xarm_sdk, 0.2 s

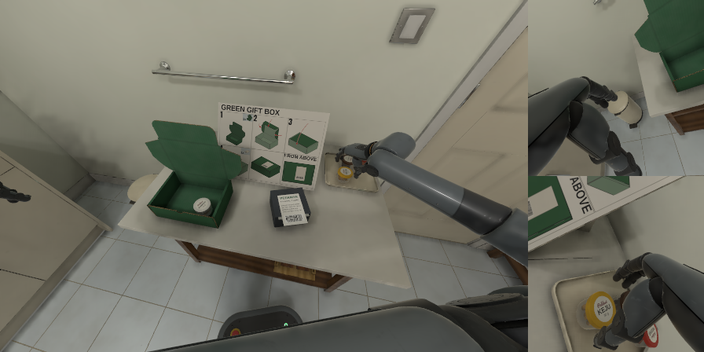R 577 -413 82, 12 -17 -98, 96 28 7, 82, tips 17 -3 124, 28 96 125, 6 96 125, -13 40 66. L 361 487 267, 0 0 -100, -100 0 0, 96, tips 17 13 122, 29 -106 123, 6 -107 125, -13 -40 67. Base. Head -8 48. Camera 128 -11 580, 66 -9 -74, -14 -99 0
right.set_servo_cartesian([577.3, -413.4, 82.0, 176.1, 11.2, 105.4])
right.set_gripper_position(726)
right.move_thumb(16.8, -2.8, 123.5)
right.move_index(28.1, 95.8, 124.6)
right.move_middle(5.6, 95.6, 124.8)
right.move_ring(-13.1, 40.1, 66.4)
left.set_servo_cartesian([361.5, 487.0, 267.3, 180.0, 0.0, -90.0])
left.set_gripper_position(850)
left.move_thumb(16.8, 13.0, 121.8)
left.move_index(29.1, -106.0, 123.5)
left.move_middle(5.6, -106.9, 124.6)
left.move_ring(-13.1, -40.1, 66.9)
base.move(0.0, 0.0, 0.0)
head.move(-8.0, 47.9)

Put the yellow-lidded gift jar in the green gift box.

right.set_servo_cartesian([576.2, -413.2, 58.4, 175.9, 11.3, 105.3])
right.set_gripper_position(722)
right.move_thumb(16.9, -2.7, 123.6)
right.move_index(28.3, 95.5, 124.6)
right.move_middle(5.6, 95.8, 124.8)
right.move_ring(-13.3, 40.3, 66.3)
left.set_servo_cartesian([361.4, 487.0, 267.4, 180.0, 0.0, -90.0])
left.move_thumb(16.9, 12.6, 122.0)
left.move_ring(-13.0, -40.1, 66.8)
base.move(0.1, 0.0, 0.0)
